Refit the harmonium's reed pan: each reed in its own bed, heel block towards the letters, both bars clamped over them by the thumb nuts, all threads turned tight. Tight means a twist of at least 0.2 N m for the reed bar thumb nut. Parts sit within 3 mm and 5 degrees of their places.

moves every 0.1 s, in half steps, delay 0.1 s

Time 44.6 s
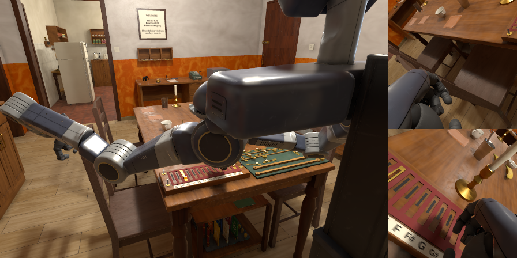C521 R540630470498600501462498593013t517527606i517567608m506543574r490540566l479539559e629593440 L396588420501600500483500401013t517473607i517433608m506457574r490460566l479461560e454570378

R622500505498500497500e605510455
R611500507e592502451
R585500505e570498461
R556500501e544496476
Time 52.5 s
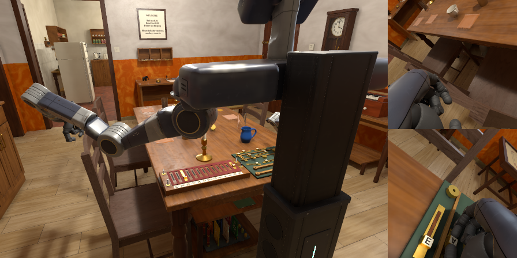C521 R644649550500600501595500531003t517533607i518558608m506543574r490540566l479539559e642592465 L383588456501600500483500401013t517473607i517433608m506457574r490460566l479461560e441570414

Rt501505498i501498498m500500499r500500499l500500499
Rt501509497i501496497m500500497r500500497l500500497
R501500497t501509496i501493496
R502496499m500500497r500500497
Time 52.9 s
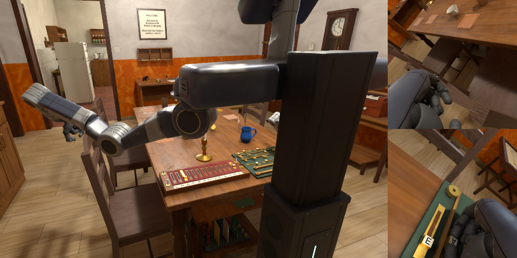C521 R644649550500600500595500531002t518533606i519557607m507543573r490540564l479540558e642593465 L383588456501600500483500401013t517473607i517433608m506457574r490460566l479461560e441570414

R502488499t501509496i502491496m500500497r500500497l501500498
R502472499m500500497l501501498
R501456497m500500497r500500497l501501498
R498442497500496500500m500500497r500500497l500500498e516482505
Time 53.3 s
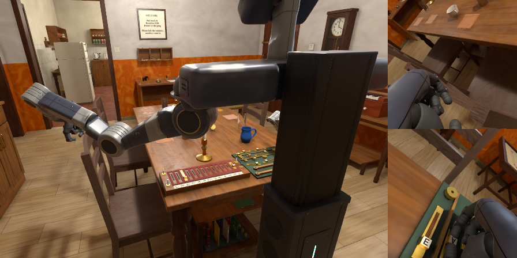C521 R644645550500600500595500531001t518534606i520556608m507543569r490540561l479540555e643592465 L383588456500600500483500401013t517473607i517433608m506457574r490460566l479461560e441570414

R492434493500488500500e522482499
R477444483500470500500m500500497r500501497l500500498e525496479
R462464473500450500500e527512458
R447484463503432501500e529522438
